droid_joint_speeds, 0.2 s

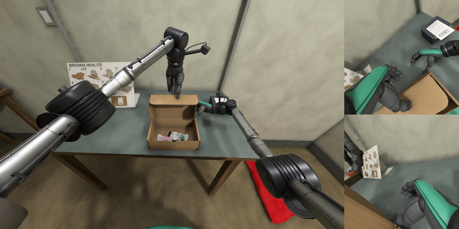R joints 55 13 -19 44 87 -64 -8, 655 -66 867, -25 83 -50, 96 29 0, 58, tips 15 11 125, 21 83 125, 4 84 125, -12 84 121, -28 87 109. L joints 92 2 -59 52 55 -100 41, 604 0 1021, -39 2 -92, -92 0 39, 66, tips 15 -7 125, 22 -87 125, 4 -88 126, -12 -88 122, -27 -88 110. Torso joints 239. Base. Camera 145 4 1299, 75 4 -66, 4 -100 -1

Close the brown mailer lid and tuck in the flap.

[-0.06, -0.19, -0.09, 0.09, -0.13, 0.20, 0.14, 0.38, 0.000, 0.000, 0.000, 0.000, 0.000, 0.000, 0.000, 0.000, 0.000, 0.000, 0.000, 0.000, 0.000, 0.000, 0.000, 0.00, 0.01, 0.00, 0.02, 0.00, -0.01, 0.01, 0.47, 0.000, 0.000, 0.000, 0.000, 0.000, 0.000, 0.000, 0.000, 0.000, 0.000, 0.000, 0.000, 0.000, 0.000, 0.000, 0.000, 0.000, 0.000, 0.00]
